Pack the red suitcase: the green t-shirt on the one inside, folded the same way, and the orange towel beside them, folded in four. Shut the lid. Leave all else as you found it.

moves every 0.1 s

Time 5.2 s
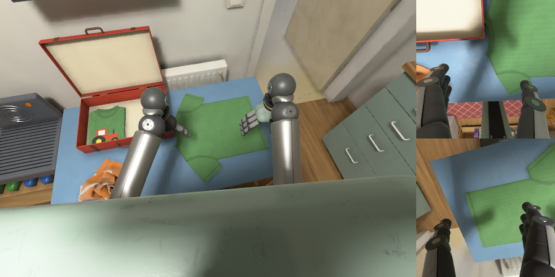C564 R559661339500600500400500491126t500425645i523574647m500574647r477574647e559632254 L466668332500600501600500509126t500576645i523426647m500426647r477426647e444632247 E495564

R500499499 L500499499
B505500494
B516500479
B528499462
B534498453
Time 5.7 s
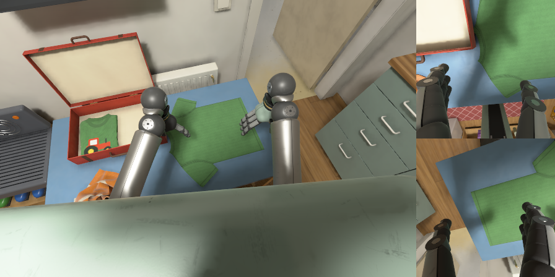C564 R559661341500600501400501491126t500425645i523574647m500574647r477574647e559632256 L466667333500600501600500509126t500576645i523426647m500426647r477426647e445632249 E495564

B532499457
B520500473
hold
hold
hold
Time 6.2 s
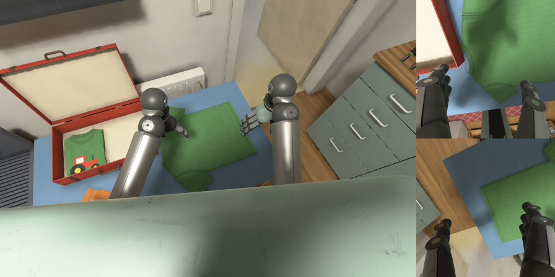C564 R559661339500600501400500491126t500425645i523574647m500574647r477574647e559632253 L466667331500600501600500509126t500576645i523426647m500426647r477426647e444632247 E495564

hold
hold
hold
hold
hold
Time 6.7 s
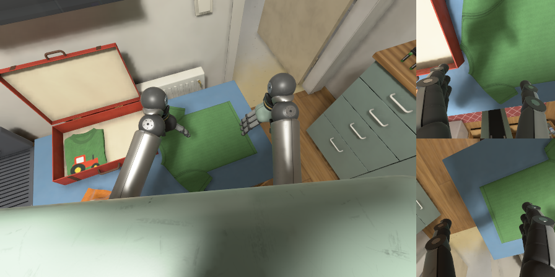C564 R559662339500600500400500491126t500425645i523574647m500574647r477574647e559632253 L466668332500600500600500509126t500576645i523426647m500426647r477426647e444632246 E495564

hold
hold
R500502500 L500502500
R500508500e500508502 L500508500e501508502
R500516500e500517502 L500515500e500517502
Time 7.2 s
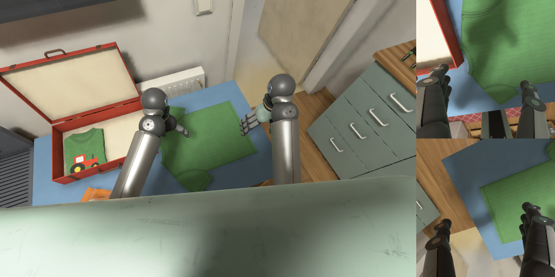C564 R559662340500600500400500491126t500425645i523574647m500574647r477574647e559631254 L466668332500600500600500509126t500576645i523426647m500426647r477426647e444631247 E495564

R500520499e500522502 L500520499e500522501
R500518499e500521502 L500519499e500521501
R500513499e500516501 L500514499e501516501
R500505499
hold
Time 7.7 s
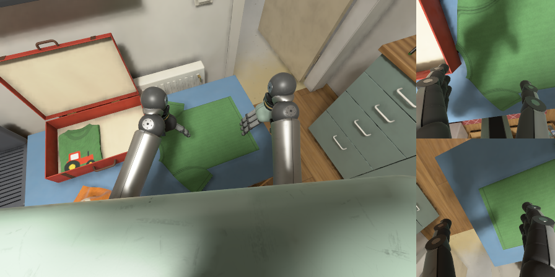C564 R559661340500600500400500491126t500425645i523574647m500574647r477574647e559632254 L466667332500600500600500509126t500576645i523426647m500426647r477426647e444632247 E495564

hold
hold
hold
R499502498500499500500t500502500i500498500m500498500r500498500 L503501494500498500500t500498500i500502500m500502500r500502500
R499504497t500505500i500495500m500495500r500495500 L506503490500495500500t500494500i500506500m500506500r500506500
R498506496500498500500t500508500i500492500m500492500r500492500 L508504487500494500500t500491500i500509500m500509500r500509500
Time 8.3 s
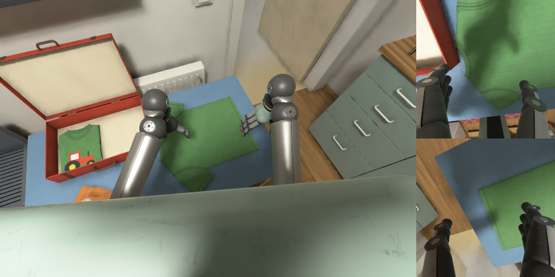C564 R558662339500600500400500490126t500426645i523572647m500572647r477572647e559632253 L467668331500600500599500511126t500574645i523427647m500427647r477427647e444632245 E495564

R498506496500497500500t500510500i500490500m500490500r500490500 L509504486500493500500t500490500i500510500m500510500r500510500
R498507496500497500500t500510500i500490500m500490500r500490500 L510505484500492500500t500490500i500510500m500510500r500510500
R498508496500497500500t500508499i500489499m500489499r500489499 L511506483500492500500t500492500i500510500m500510500r500510500
R498508496500497500500t500507499i500489499m500489499r500489499 L512506482500491500500t500493500i500511500m500511500r500511500
R498509495500497500500t500506500i500489500m500489500r500489500 L513506481500490500500t500494500i500511500m500511500r500511500
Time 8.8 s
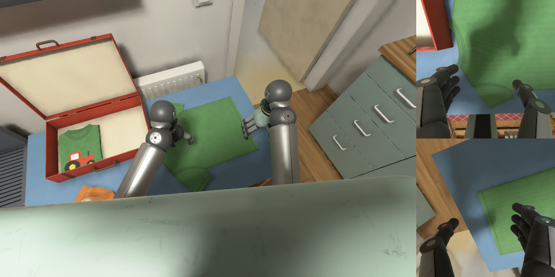C564 R558667338500600500401500484097t500440645i523554646m500554646r477554646e559633251 L473671322500600500596500527098t500560646i523445647m500445647r477445647e442633240 E495564

R497510494500496500500t500506500i500490500m500490500r500490500 L514507479500490500500t500494500i500511500m500511500r500511500
R497510495500496500500t500508500i500489500m500489500r500489500 L514507479500490500500t500493499i500511500m500511500r500511500
R497510495501496500500t500509500i500489500m500489500r500489500 L514507478500489500500t500492499i500511500m500511500r500511500
R498510495501496500500t500510500i500488500m500488500r500488500 L515508477500489500500t500491500i500512500m500512500r500512500
R498510494500496500500t500510499i500488500m500488500r500488500 L515508478500489500500t500490500i500512500m500512500r500512500
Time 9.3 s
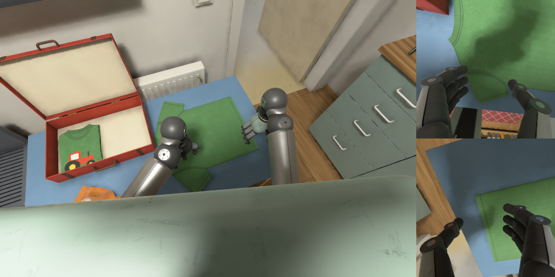C564 R556673335500600500403501477071t500450645i523539647m500539647r477539647e559633247 L481676311500600500589500546072t500551645i523461647m500461647r477461647e438633234 E495564

R498510495500496500500t500510500i500494500m500494500r500494500 L515508478500489500500t500490500i500505500m500505500r500505500
R497510495500497501500t500510500i500495500m500495500r500495500 L515507478500489499500t500490500i500505500m500505500r500505500
R497510494500497500500t500510500i500496500m500496500r500496500 L515507478500489500500t500490500i500504500m500504500r500504500
R497510495500496500500t500511500i500497500m500497500r500497500 L514507479500489500500t500490500
R498509496500496500500t500504500i500497500m500497500r500497500 L513507481500490500500t500497499i500503499m500503499r500503499
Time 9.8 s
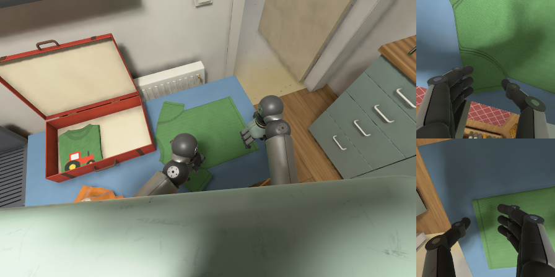C564 R555678333500600500404500470049t500463645i523530647m500530647r477530647e559633244 L489680300500600501577500563049t500537645i523470647m500470647r477470647e434632231 E495564

R498509496500497500500t500514497i500492498m500492498r500492498 L513506482500491500500t500486497i500508498m500508498r500508498
R498508495500497500500t500502500i500499500m500499500r500499500 L512505483500491500500t500498500i500501500m500501500r500501500
R498507496500497500500t500504499i500499500m500499500r500499500 L510505484500492499500t500497500i500500501m500500501r500500501
R498506496500498500500t500499501i500504501m500504501r500504501 L509505485500493499500i500497501m500497501r500497501
R499506496500498500500 L508504487500494500500i500498500m500498500r500498500
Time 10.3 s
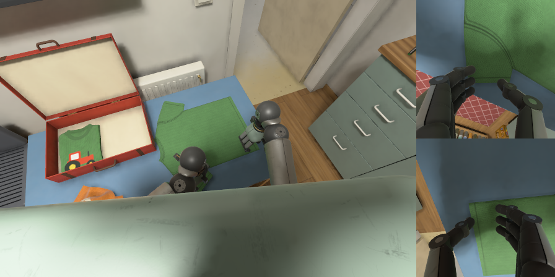C564 R554683331500600500406500465039t500470644i523527646m500527646r477527646e560633242 L495684291500600500566499575041t500531645i523473647m500473647r477473647e432632229 E495564

R499505497500498500500 L507503489500495500500
Ri500501500m500501500r500501500 L504501494
L502500497
hold
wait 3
R500499499
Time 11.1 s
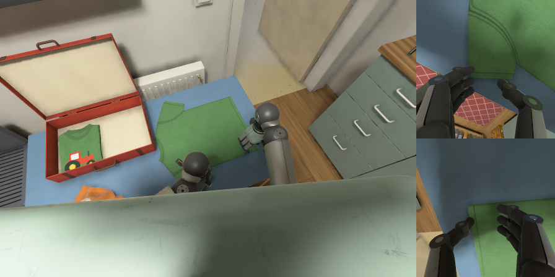C564 R553684331500600500407500464042t500470645i523529647m500529647r477529647e560633241 L497685288500600500563500578042t500531645i523471647m500471647r477471647e431632229 E495564

hold
L500499499
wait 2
R500502499 L500502499
R500504498 L501505499
R501507498 L502508499
R502509498 L502509499e504501501
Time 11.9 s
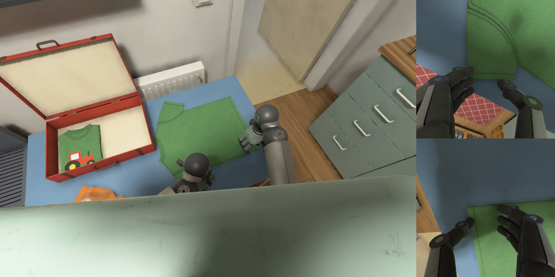C564 R554686330500600499407500464042t500470645i523529647m500529647r477529647e560633241 L498687288500600500563500578042t500531645i523471647m500471647r477471647e433632229 E495564

R502510498 L502509499
R501510498 L502510499
R501509499 L502510498
R501509498 L502509498
R501508498 L501508499
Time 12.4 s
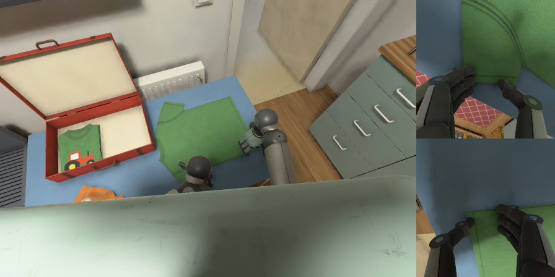C564 R555691330500600499407500464042t500470645i523529647m500529647r477529647e562633240 L499691288500600500563500578042t500531645i523471647m500471647r477471647e435633227 E495564

R501506499 L501506499
L500503499
R500500499
Rt500499500 L500500500
hold
Li500499500
hold
R500501499 L500500499m500499500
R500502499 L500501499
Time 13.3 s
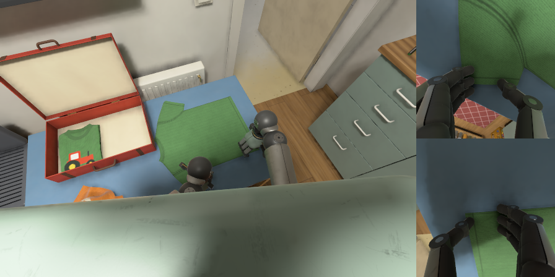C564 R555694330500600500407500464042t500470645i523529647m500529646r477529646e562633240 L499694288500600500563500578042t500531645i523471646m500471646r477471647e436633227 E495564

R500502499 L500502499
R500503499 L500503499
R500504499
Lt500500501
Rr500500501 Li500500501
Lm500499501
hold
R500503499500500500500t500503500i500497500m500497500r500497500 Lt500497500i500503500m500503500r500503500
R499502499t500505500i500495500m500496500r500495500 L500502499t500495500i500505500m500505500r500505500
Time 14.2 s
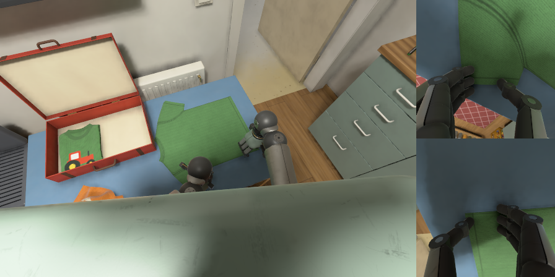C564 R555694330500600500407500464040t500470645i523528647m500528646r477528646e562633241 L499694288500600501563499578040t500530645i523472646m500472646r477473647e436633227 E495564

R498501498m500496500
Rt500505500i500495500m500496500r500495500 Lt500495500i500505500m500505500r500505500
R499501498t500505500i500495500m500496500r500495500 Lt500495500i500505500m500504500r500505500
R498501498i500495500m500496500 Lt500495500m500504500r500505500
R498501498t500504500i500495500m500496500r500495500 Lt500495500i500504500m500504500r500505500
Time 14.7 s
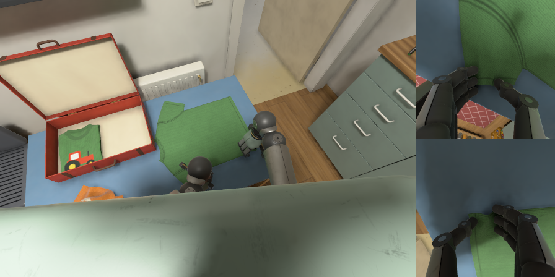C564 R554694330500600500407500464029t500476645i523520647m500522646r477522646e562633240 L499694288500600501563499578028t500524645i523478646m500478646r477480647e436633227 E495564

R498501499t500504500i500495500m500496500r500496500 Lt500495500i500504500m500504500r500505500
Rt500504500i500495500m500496500r500496500 Lt500495500i500504500m500504500r500505500
R499501499t500504500i500495500m500496500r500495500 Lt500495500i500504500m500504500r500505500
R498501498t500504500i500495500m500496500 Lt500495500i500504500m500504500r500505500
R498501498t500504500i500495500m500496500r500495500 Lt500495500i500504500m500504500r500505500
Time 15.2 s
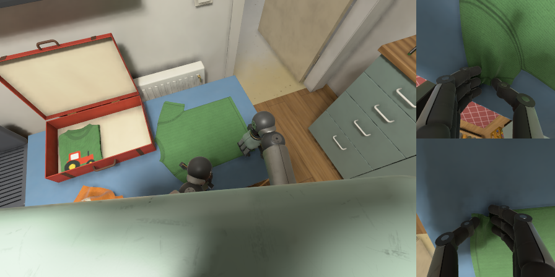C564 R553694329500600500407500464020t500480645i523514647m500518646r477518646e562633240 L499694288501600501563499578019t500520645i523483646m500483646r477486647e436633227 E495564

R498501498t500504500i500495500m500496500r500495500 Lt500495500i500504501m500504501r500505500
Rt500504500i500495500m500496500 Lt500494500i500504501m500504501r500505500
R499501499t500504500i500495500m500496500r500495500 Lt500494500i500505500m500504500r500505500
Rt500504500i500495500m500496500r500495500 Lt500494500i500506500m500505500r500505500
Rt500504500i500495500m500495500r500495500 Lt500494500i500506500m500505500r500505500
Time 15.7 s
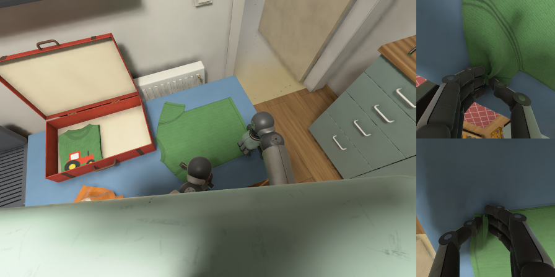C564 R552694329500600500407500464009t500486644i523506647m500513647r477512647e562633240 L499694288501600501563499578007t500514646i523490647m500489647r477494647e436633227 E495564

Rt500504500i500495500m500495500r500495500 Lt500496500i500505500m500505500r500505500
Rt500504501i500495500m500495500r500495500 Lt500500499i500506500m500506500r500505500
Rt500504501i500496500m500495500r500494500 Lt500500499i500506500m500506500
Rt500504501m500494500r500494500 Li500506499m500506499
Rt500506499m500493499r500494499 Lm500507500
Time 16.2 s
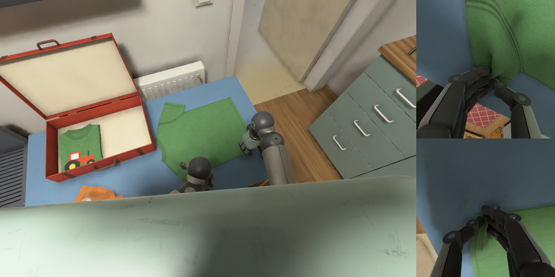C564 R552693329500600500407500464003t500489646i523501647m500509648r477506647e562633240 L499694288500600501563499578002t500514645i523497647m500494647r477499647e436633227 E495564

Rt500502499m500497499r500493499 Lt500486494i500506497m500507497r500506497
Rt500510496i500496498m500492497r500495498 Lt500475487i500511494m500513493r500513493
Rt500522488i500489494m500485493r500490494 Lt500466478i500516491m500518489r500517490
Rt500532480i500484491m500479490r500485491 Lt500468480m500519490
R500500500t500533478i500486492m500477489r500485492 L498499499i500508495r500506497
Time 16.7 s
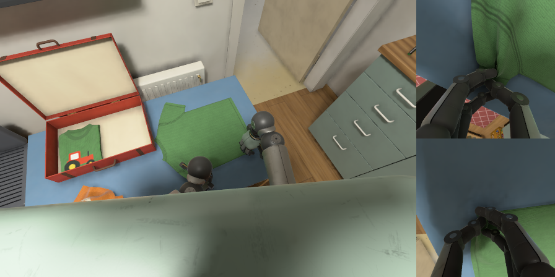C564 R552693329500600500407500464001t500493645i523489640m500512648r477495642e562633240 L499694288500600501563499578000t500506642i523511639m500490648r477516638e436633227 E495564

R500498500i500492495r500490494 L498495501r500501500e498500507
R500495501t500529479i500497499r500494497 L498491503500501500500t500481487i500501500m500524489
R500492502t500526481 L498487504500502500500
R500490503t500523483i500501500m500471487 L497486504500503500500
R500491502t500520485 L497486505t500482488i500502500m500527488
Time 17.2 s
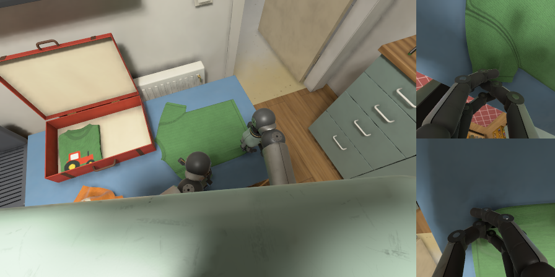C564 R552690330500600500407500464000t500504639i523484638m500517650r477489639e561633240 L498688290500600501565499576000t500500640i523513639m500489649r477516638e434633231 E495564

R500492502t500518487 L498487504500502500500t500478487i500503500m500530487
R500493502 L499489503
R500495501m500468486 L499493502t500478485i500502499
Rt500518488m500466485r500497499
Rm500465485r500497499
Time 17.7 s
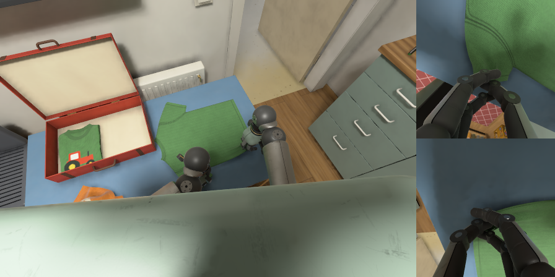C564 R552688331500600500407500464000t500505639i523485638m500519651r477487638e561633241 L497684292500600500566499575000t500497642i523516638m500487651r477516638e433632233 E495564

Rt500519487 Lm500532485
hold
Rt500519486m500463484r500499500
L500500499500501500500
R499498500 L499496502500502500500t500480483
R499497502 L497492506500504500500
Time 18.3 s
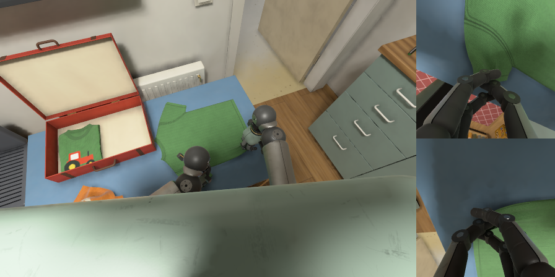C564 R552688331500600500407500464000t500507640i523485638m500520652r477485638e561633242 L497684292500600500567500574000t500497642i523516638m500487651r477516638e433632234 E495564

R498496503 L496489510500505500500
R498496503 L496487512500506500500t500481485
R498495504 L495485514500507500500
R498495504 L493485515500508500500m500533484
R497495505 L493486516500509500500t500511505i500480509m500510495r500480509
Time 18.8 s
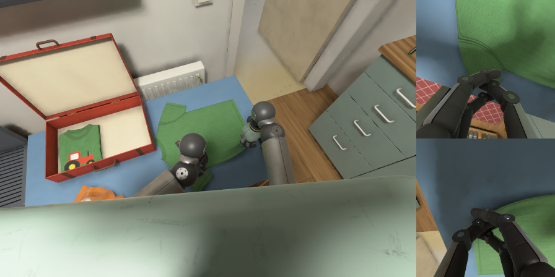C564 R551685333500600500407500464000t500506640i523485638m500520652r477485638e560633244 L494676300500600500577500564000t500495640i523516638m500486651r477515638e433632238 E495564

R497496506 L493486518500509500500
R497496506 L493488519500510500500
R497496506 L492489519500510500500r500493502
R497497506 L492490518500510500500
R498497506 L493491517500510500500
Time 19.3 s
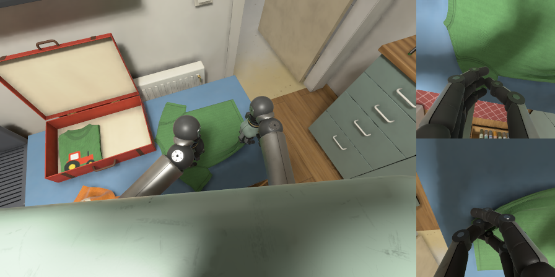C564 R549684337500600500407500464000t500507640i523485638m500521652r477485638e559633248 L490670310500600500587500549000t500507646i523497647m500492648r477496646e437632242 E495564

R498497505 L493492516500509500500
R497498505 L494493515501508500500t500498499
R497498505 L494495513501507500500t500498499m500505498
R498498504 L495496510500505500500
L497497506500503500500
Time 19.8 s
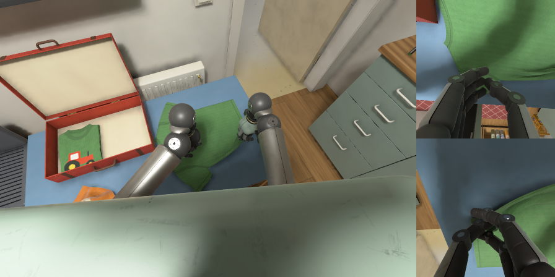C564 R548683340500600500407500464000t500507640i523485638m500520652r477485638e559633251 L487667318500600500593500537000t500506645i523497647m500492648r477496646e440632246 E495564

Lt500498499
Lr500501500
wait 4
Lt500499499m500504498
hold
hold
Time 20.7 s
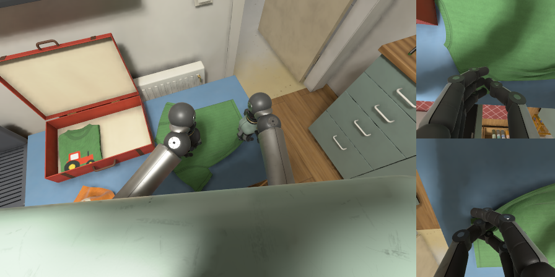C564 R548683340500600500407500464000t500508640i523485638m500521652r477485638e559633251 L487667318500600500593500537000t500506645i523497647m500492648r477497646e440632246 E495564

Lt500498499i500501499m500505498
hold
hold
hold
hold
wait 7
